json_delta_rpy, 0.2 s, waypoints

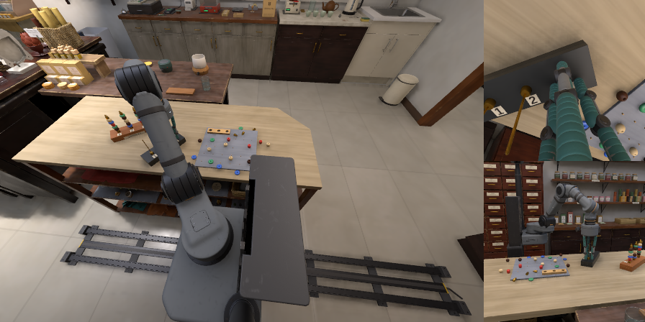R 371 -469 49, 0 -1 -100, -17 -98 1, 28. Camera -53 96 661, 6 -59 -81, -100 -10 0

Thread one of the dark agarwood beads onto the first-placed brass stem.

{"arm": {"position": {"x": 0.0, "y": 0.0, "z": 6.5}}}
